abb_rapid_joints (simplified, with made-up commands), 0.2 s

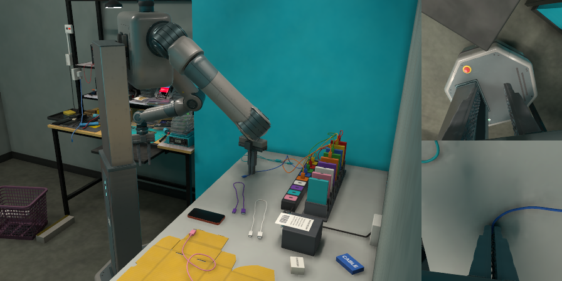R joints 37 38 -75 103 46 -80 38, 464 -196 835, 0 0 -100, 42 -91 0, 3. L joints 40 -11 143 112 152 81 124, 85 328 736, -4 -23 -97, 99 -16 0, 40. Torso joints 937. Base. Camera -393 -1644 1605, 38 86 -35, 91 -41 0
T_ROB_R: MoveAbsJ [37.4,38.0,-75.3,103.0,46.4,-80.2,38.4], v10, fine, tool0;
T_ROB_R: g_MoveTo 3.0;
T_ROB_L: MoveAbsJ [40.3,-11.1,142.6,111.9,151.7,81.1,124.0], v10, fine, tool0;
T_ROB_L: g_MoveTo 40.3;
Set_torso [937.3];
Set_base [0.0,0.0,0.0];

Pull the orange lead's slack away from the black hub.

T_ROB_R: MoveAbsJ [37.4,38.1,-75.2,103.0,46.4,-80.1,38.4], v10, fine, tool0;
T_ROB_R: g_MoveTo 24.0;
